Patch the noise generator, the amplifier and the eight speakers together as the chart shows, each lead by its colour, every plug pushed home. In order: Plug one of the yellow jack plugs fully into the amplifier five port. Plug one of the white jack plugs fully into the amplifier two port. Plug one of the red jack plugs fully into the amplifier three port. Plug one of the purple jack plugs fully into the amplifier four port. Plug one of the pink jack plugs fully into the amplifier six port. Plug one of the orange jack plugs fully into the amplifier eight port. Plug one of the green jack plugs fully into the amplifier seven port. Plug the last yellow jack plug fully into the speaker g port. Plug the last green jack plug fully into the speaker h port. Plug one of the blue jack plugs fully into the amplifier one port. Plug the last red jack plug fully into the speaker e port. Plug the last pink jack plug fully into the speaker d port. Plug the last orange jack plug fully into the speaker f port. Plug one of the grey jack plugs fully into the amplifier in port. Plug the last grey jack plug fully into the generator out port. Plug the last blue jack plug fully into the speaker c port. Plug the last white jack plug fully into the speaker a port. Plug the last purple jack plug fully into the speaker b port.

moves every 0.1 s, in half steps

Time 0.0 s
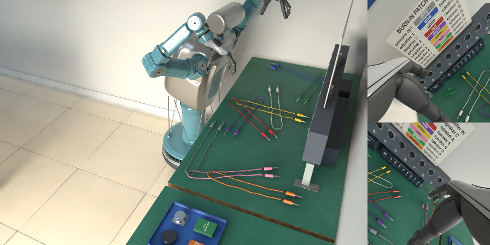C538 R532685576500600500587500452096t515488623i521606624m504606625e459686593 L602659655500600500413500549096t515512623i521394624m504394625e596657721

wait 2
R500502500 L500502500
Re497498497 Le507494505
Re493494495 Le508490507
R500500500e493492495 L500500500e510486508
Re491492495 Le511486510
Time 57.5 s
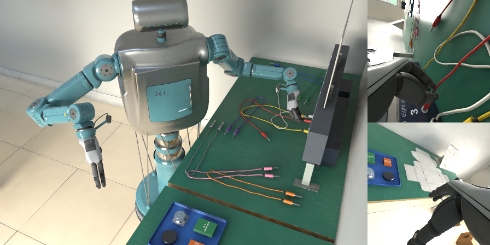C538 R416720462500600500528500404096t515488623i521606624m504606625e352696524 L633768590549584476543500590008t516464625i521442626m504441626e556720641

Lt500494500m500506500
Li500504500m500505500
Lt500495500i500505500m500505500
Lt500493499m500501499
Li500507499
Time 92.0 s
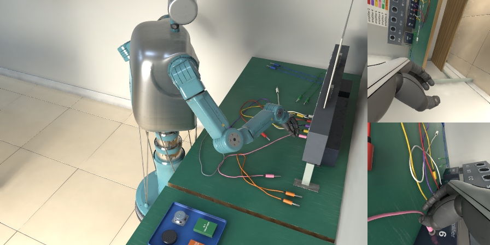C538 R620768562549584476543500590008t515535624i521558626m504557626e534725504 L491751742529585545416501554025t515473624i521434625m504433625e416711680

Rt500504500i500494500m500494500
Rt500505500i500493500m500494500
Rt499505500i500493500m500494500
Rt499506499i500493498m500499499
R508500495t499506500i500495499m500498499
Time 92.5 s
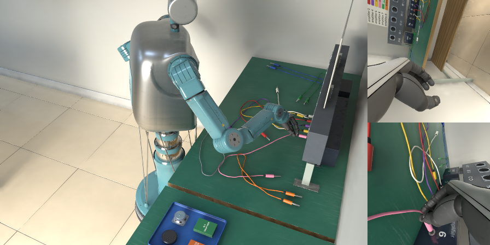C538 R620768562549584476543500590000t516538625i522552626m504551626e534725504 L491751742529585545416501554025t515473624i521434625m504433625e416711680

R519502488t500510497i499493498m501495498
R527500484
R533500480i499492497
R539502476t499510496
R536504477t499510497
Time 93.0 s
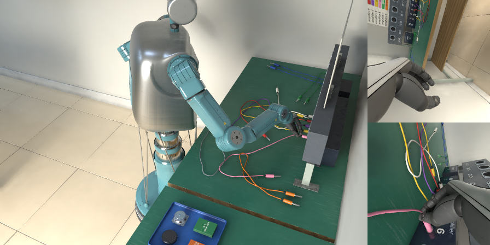C538 R624768561549584478543500591000t517538625i522550626m505548625e536724505 L490752742529585544416501554025t515473624i521434625m504433625e416711680

R528504481
Rt498511496i498493497m500497499
R525502479t499512496i498492497
Rt499513496i498491497
Rt499514495i499490496
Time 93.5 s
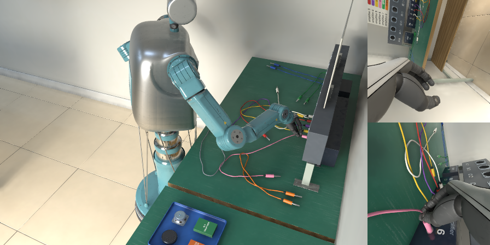C538 R624768561548585478542500591000t517539625i521550626m505547624e537723505 L490752742529585544416501554025t515473624i521434625m504433625e416711680

R519502484499502497500t499512496i499493497m500499500
R507500494500500500500t498503498i500502500m499507501
R502500501t498492499i499513500m499515501
R502502501t498488500i500515500m499513500
Rt497487500i499514499m500513501
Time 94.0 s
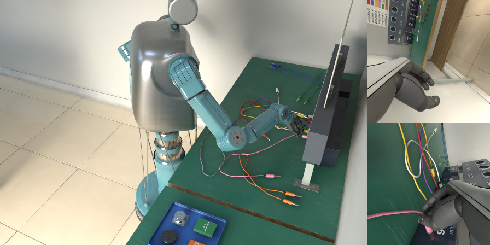C538 R624768561548585478542500591016t517531624i521562626m504560625e537724505 L491751742529585545416501554025t515473624i521434625m504433625e416711680

Rt497491500i500507500
R500500500t499497500i500502500m500505500
Rt500501500
R497492503
R492478505
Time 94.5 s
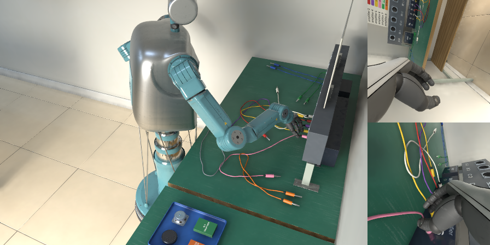C538 R624767562548585478542500591025t515527624i521567625m504567625e537724505 L491751742529585545416501554025t515473624i521434625m504433625e416711680

R485464507
R477458511
R467454515
R454454521
R453458523
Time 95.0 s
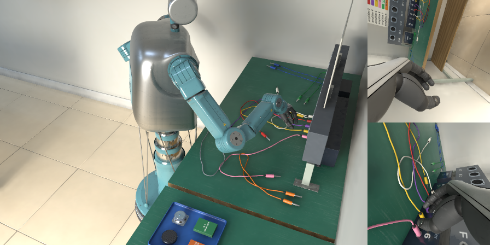C538 R615755566548585478542500591025t515527624i521567625m504567625e536723502 L491751742529585545416501554025t515473624i521434625m504433625e416711680

R461466520
R474480512
R487492506
hold
hold
R502500501
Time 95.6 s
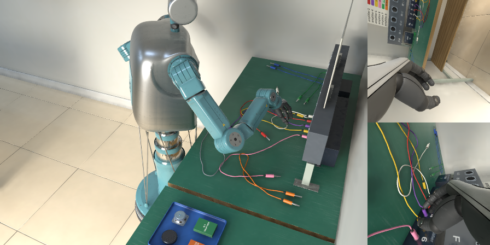C538 R611752568548585478542500591025t515527624i521567625m504567625e535724502 L491751742529585545416501554025t515473624i521434625m504433625e416711680

B500500501
B503503511
B508508528
B512514545
B514517555
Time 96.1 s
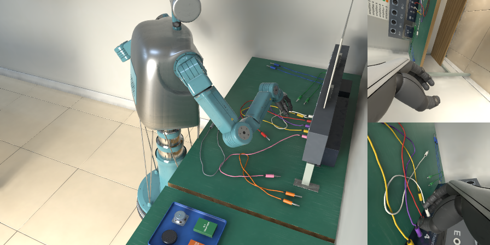C538 R615752587550585483533500594025t515527624i521567625m504567625e544723511 L479751748525585547411501545025t515473624i521434625m504433625e411711679

B514516554
B511513544
B507507526
hold
hold
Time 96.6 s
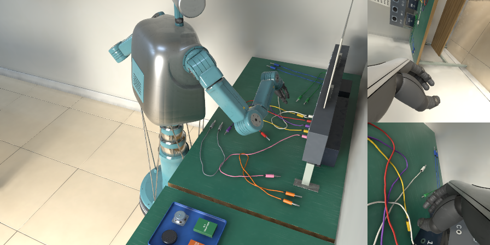C538 R618752609552585488523500597025t515527624i521567625m504567625e558724529 L464752754519585549406501535025t515473624i521434625m504433625e404711678

hold
hold
hold
hold
R489498479501502503500
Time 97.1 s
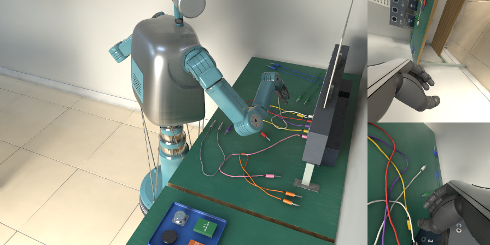C538 R618752608552585488523500597025t515527624i521567625m504567625e557723528 L465751754519585550406501535025t515473624i521434625m504433625e404711678

R476498457502504505500
R461496426504506508500
R451494403503508510500
R444494387504510512500
R441494384505510515500
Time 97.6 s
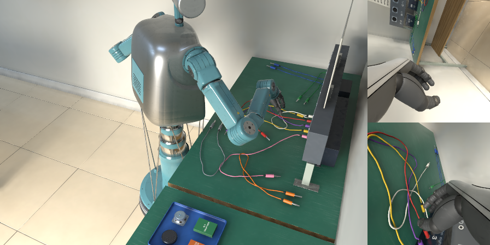C538 R606750585544589488530498595025t515527624i521567625m504567625e548717507 L465751754519585550406501535025t515473624i521434625m504433625e404711678

R445496390504508512500
R453496397504508512500
R464498412503508510500e475368424
R476498438502506507500e490390453
R483500455502502507500e486430474
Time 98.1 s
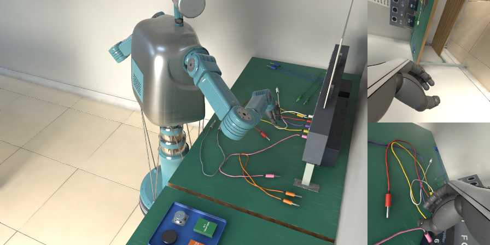C538 R595749563535593489536498593025t515527624i521567625m504567625e539688485 L465752754519585550406501535025t515473624i521434625m504433625e404711678

R486502463502502505500e470474483
R487502461500504504500e452504484
R488500457500504504500e441520487
R487500450500504504500e431528489
R483502419502506507500e401534491
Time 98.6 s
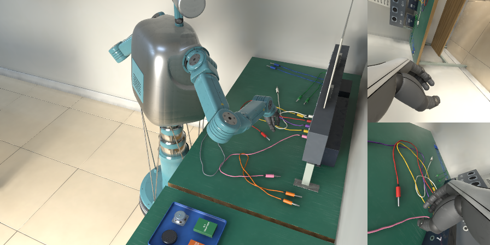C538 R592750552531595490538498592025t515527624i521567625m504567625e526688481 L465752754519585550406501535025t515473624i521434625m504433625e404711678

R479502383503508510500e374544500
R480504365507510511500e377550514
R484506364507510511500e411542520
R494508366507508511500
R501510364506508513500
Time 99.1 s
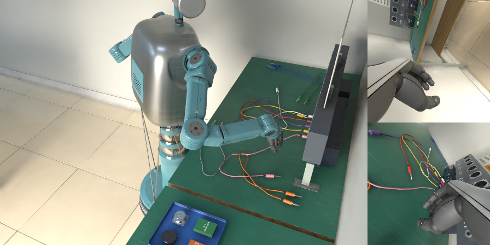C538 R587751517521598494546496589025t515527624i521567625m504567625e500697483 L465752754519585550406501535025t515473624i521434625m504433625e404711678

R508510362507508511500
R510512363505508510500
R512512364505508510500
R513514366505508510500
R513518373505508510500e567484491
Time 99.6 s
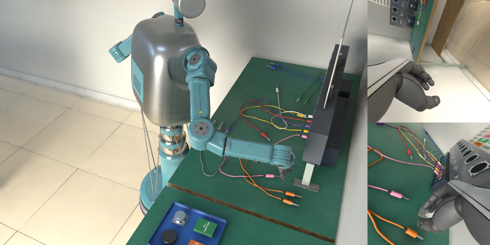C538 R589754482511599499553495585025t515527624i521567625m504567625e507698483 L465751754519585550406501535025t515473624i521434625m504433625e404711678

R513526385503508510500
R510538422
R505546463499502504500
R502532488
R501512496
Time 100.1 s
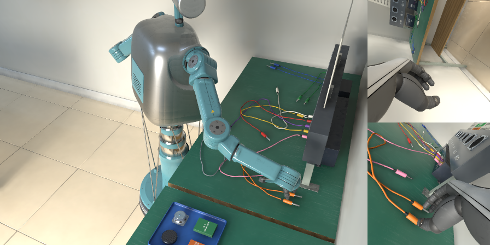C538 R591763468508600501555495583025t515527624i521567625m504567625e520697483 L465751754519585550406501535025t515473624i521434625m504433625e404711678

hold
hold
R499516504500498500500
R498532506500494500500
R498542506500492500500
